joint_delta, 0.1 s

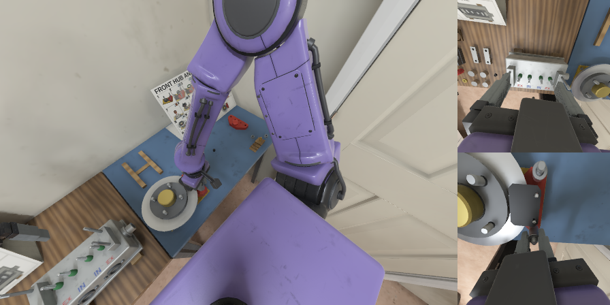R joints 150 3 23 136 -33 -25 44, 335 -138 98, 0 0 -100, 32 -95 0, 21. L joints 164 -7 -10 115 28 -60 0, 448 286 244, 0 0 -100, 0 -100 0, 94. Torso joints 756. Base. Head -46 56. Camera 100 -51 659, 39 -40 -83, -72 -70 0

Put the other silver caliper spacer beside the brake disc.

R489488495498492518500479 B500500500 E501500
